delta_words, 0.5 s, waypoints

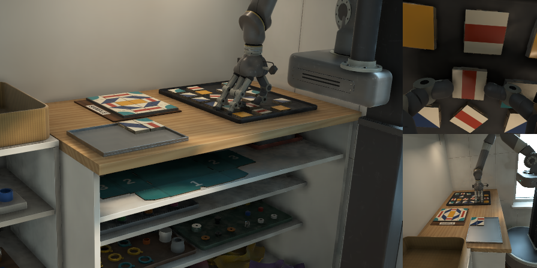R 182 484 1877, 0 100 1, -77 1 -64, 42, tips 0 -35 158, 30 115 165, 0 30 160, -30 114 166. Base. Camera 498, 1 30 95, 100 -4 0

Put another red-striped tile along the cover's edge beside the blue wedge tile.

R up 18 away 1 tipaway 0 close 15t500508497i500492505m500489497r500490506
